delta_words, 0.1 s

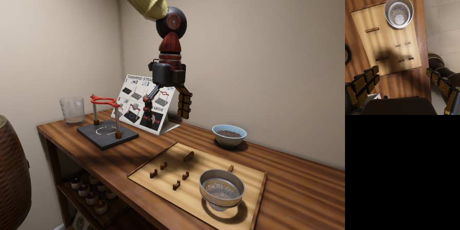R -10 197 510, -2 100 0, -71 -1 -70, 132. Base. Camera 384, 1 32 95, 100 -3 0

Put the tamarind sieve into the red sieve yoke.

R right 40 down 9 near 37 cw 1 B500500500
